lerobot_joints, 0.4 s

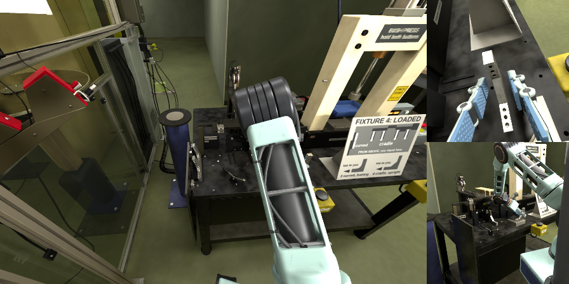R joints -32 47 -29 98 -46 42 -61, 609 -108 48, 25 -72 -65, -94 -33 0, 37. Torso joints 264. Base. Camera 2 156 610, 74 19 -65, 25 -97 0
{"j1.pos": -31.8, "j2.pos": 46.9, "j3.pos": -29.2, "j4.pos": 98.1, "j5.pos": -45.8, "j6.pos": 41.6, "j7.pos": -61.4, "grip.pos": 27, "t1.pos": 264.0, "forward.pos": 0.0, "left.pos": 0.0, "turn_left.pos": 0.0}

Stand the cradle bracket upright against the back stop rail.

{"j1.pos": -31.9, "j2.pos": 46.8, "j3.pos": -29.2, "j4.pos": 98.2, "j5.pos": -45.9, "j6.pos": 41.6, "j7.pos": -61.3, "grip.pos": 0, "t1.pos": 264.0, "forward.pos": 0.0, "left.pos": -0.2, "turn_left.pos": 0.0}
